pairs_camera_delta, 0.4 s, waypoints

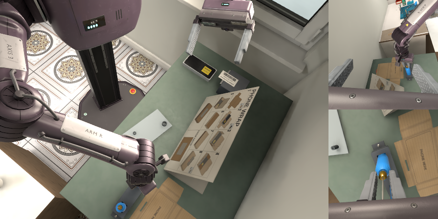R -86 252 791, -11 40 91, 62 74 -26, 21. L 114 -131 519, -32 95 1, -83 -28 48, 110. Base. Camera 974, 10 -40 -91

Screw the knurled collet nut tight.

R: position x=+0 y=+0 z=+1 rotation rx=+0.0 ry=+0.0 rz=+0.1 grip=-13 | L: position x=-1 y=+0 z=+0 rotation rx=+0.0 ry=+0.1 rz=+0.0 | base forward=+0 left=+0 turn_left=+0.0
